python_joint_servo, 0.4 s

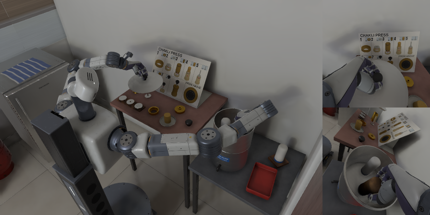R joints 109 66 -111 45 134 -90 -85, 541 -565 280, -1 -1 -100, 43 90 -1, 36, tips 15 12 124, 15 82 125, 6 45 65, -10 42 58, -22 41 52. L joints 100 40 -68 119 70 -85 104, 518 48 432, 14 -53 -84, -97 -26 0, 25, tips 15 -26 125, 21 -66 125, 4 -65 126, -13 -58 121, -28 -62 110. Torso joints 515. Base. Camera -380 -789 1210, 59 48 -65, 57 -82 -8
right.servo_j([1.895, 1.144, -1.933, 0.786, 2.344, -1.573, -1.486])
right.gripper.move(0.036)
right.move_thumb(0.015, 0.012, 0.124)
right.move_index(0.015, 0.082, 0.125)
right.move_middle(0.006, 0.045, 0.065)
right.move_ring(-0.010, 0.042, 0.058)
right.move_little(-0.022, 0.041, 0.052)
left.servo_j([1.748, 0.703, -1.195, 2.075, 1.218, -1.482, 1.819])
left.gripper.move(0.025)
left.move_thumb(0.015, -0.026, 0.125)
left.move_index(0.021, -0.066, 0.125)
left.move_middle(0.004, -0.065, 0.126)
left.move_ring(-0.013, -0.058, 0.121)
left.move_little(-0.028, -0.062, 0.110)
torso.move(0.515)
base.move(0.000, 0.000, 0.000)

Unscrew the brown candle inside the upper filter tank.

right.servo_j([2.052, 1.426, -1.951, 1.334, 1.901, -1.098, -0.490])
right.gripper.move(0.038)
right.move_thumb(0.015, 0.010, 0.124)
right.move_index(0.015, 0.084, 0.125)
right.move_middle(0.006, 0.044, 0.073)
right.move_ring(-0.010, 0.040, 0.064)
right.move_little(-0.021, 0.039, 0.057)
left.servo_j([1.750, 0.703, -1.194, 2.074, 1.220, -1.484, 1.818])
left.gripper.move(0.010)
left.move_thumb(0.018, -0.052, 0.117)
left.move_index(0.020, -0.049, 0.119)
left.move_middle(0.004, -0.056, 0.122)
left.move_ring(-0.013, -0.059, 0.121)
